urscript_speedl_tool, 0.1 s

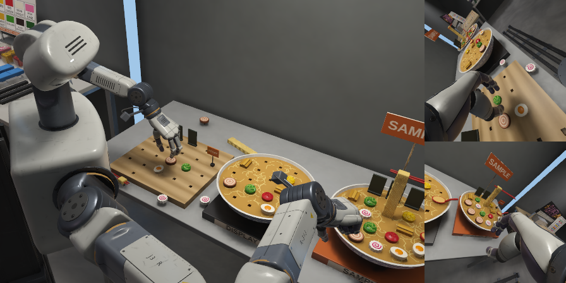R 307 660 614, 18 98 11, 85 -21 49, 35, tips 15 22 125, 24 71 125, 7 71 125, -10 40 66, -22 39 60. L -132 788 1094, 5 99 9, -83 0 55, 35, tips 15 -22 124, 24 -72 126, 6 -73 125, -10 -40 65, -22 -39 59. Base. Camera 888, 2 56 83, 100 -3 0

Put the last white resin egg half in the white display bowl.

speedl(in_tool([0.000, 0.000, 0.000, 0.00, 0.00, 0.00]), a=5) # right
rq_move(162) # right
set_thumb([0.000, 0.000, 0.000]) # right
set_index([0.000, 0.000, 0.000]) # right
set_middle([0.000, 0.000, 0.000]) # right
set_ring([0.000, 0.000, 0.000]) # right
set_little([0.000, 0.000, 0.000]) # right
speedl(in_tool([0.039, 0.077, 0.105, -0.01, 0.26, -0.06]), a=5) # left
rq_move(150) # left
set_thumb([0.000, 0.000, 0.000]) # left
set_index([0.000, 0.000, 0.000]) # left
set_middle([0.000, 0.000, 0.000]) # left
set_ring([0.000, 0.000, 0.000]) # left
set_little([0.000, 0.000, 0.000]) # left
set_base([0.000, 0.000, 0.00])
